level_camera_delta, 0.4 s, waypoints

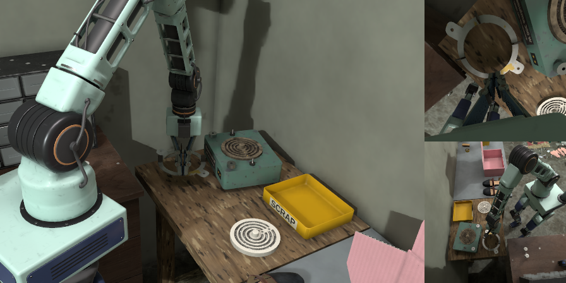R -53 717 1059, 0 100 -1, 100 1 9, 3. Base. Camera 792, 2 51 86, 100 -5 0

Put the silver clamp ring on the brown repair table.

R499503500501500500497 B500500500
